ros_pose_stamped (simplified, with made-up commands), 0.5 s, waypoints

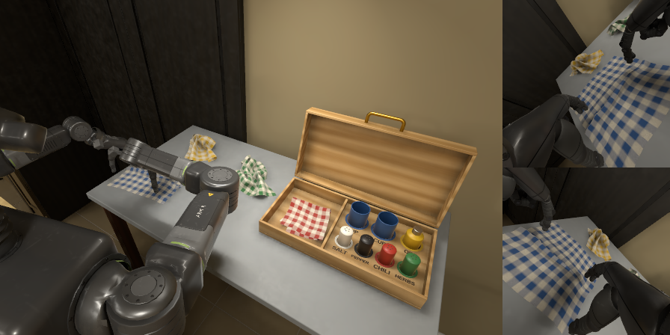R 533 113 59, 0 0 -100, 100 1 0, 86, tips 14 -4 125, 23 97 125, 7 97 126, -10 41 66, -21 39 60. L 584 310 57, 0 0 -100, -89 46 0, 86, tips 15 3 125, 23 -97 126, 7 -97 126, -10 -40 66, -22 -39 60. Base. Camera -118 -426 724, 75 24 -62, 29 -96 -1
right_pose: {position: {x: 0.5328, y: 0.1129, z: 0.0588}, orientation: {x: 0.705, y: 0.710, z: 0.000, w: 0.002}}
right_gripper: {position: 0.0857}
right_thumb: {thumb_x: 0.0145, thumb_y: -0.0038, thumb_z: 0.1245}
right_index: {index_x: 0.0234, index_y: 0.0967, index_z: 0.1254}
right_middle: {middle_x: 0.0067, middle_y: 0.0972, middle_z: 0.1256}
right_ring: {ring_x: -0.0097, ring_y: 0.0405, ring_z: 0.0658}
right_little: {little_x: -0.0212, little_y: 0.0388, little_z: 0.0598}
left_pose: {position: {x: 0.5839, y: 0.3096, z: 0.0572}, orientation: {x: -0.520, y: 0.854, z: -0.002, w: 0.001}}
left_gripper: {position: 0.0856}
left_thumb: {thumb_x: 0.0146, thumb_y: 0.0034, thumb_z: 0.1245}
left_index: {index_x: 0.0234, index_y: -0.0969, index_z: 0.1257}
left_middle: {middle_x: 0.0066, middle_y: -0.0975, middle_z: 0.1255}
left_ring: {ring_x: -0.0098, ring_y: -0.0405, ring_z: 0.0661}
left_little: {little_x: -0.0216, little_y: -0.0392, little_z: 0.0595}
base: {forward: 0.0000, left: 0.0000, turn_left: 0.000}

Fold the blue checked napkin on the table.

right_pose: {position: {x: 0.5268, y: 0.1155, z: 0.0639}, orientation: {x: 0.584, y: 0.811, z: 0.001, w: 0.001}}
right_gripper: {position: 0.0859}
right_thumb: {thumb_x: 0.0146, thumb_y: -0.0037, thumb_z: 0.1245}
right_index: {index_x: 0.0234, index_y: 0.0969, index_z: 0.1254}
right_middle: {middle_x: 0.0066, middle_y: 0.0975, middle_z: 0.1256}
right_little: {little_x: -0.0207, little_y: 0.0387, little_z: 0.0591}
left_pose: {position: {x: 0.5674, y: 0.3107, z: 0.0637}, orientation: {x: -0.400, y: 0.917, z: -0.002, w: 0.000}}
left_thumb: {thumb_x: 0.0147, thumb_y: 0.0033, thumb_z: 0.1246}
left_index: {index_x: 0.0233, index_y: -0.0968, index_z: 0.1258}
left_middle: {middle_x: 0.0065, middle_y: -0.0977, middle_z: 0.1255}
left_ring: {ring_x: -0.0098, ring_y: -0.0405, ring_z: 0.0653}
left_little: {little_x: -0.0212, little_y: -0.0392, little_z: 0.0592}
base: {forward: 0.0000, left: 0.0000, turn_left: 0.001}
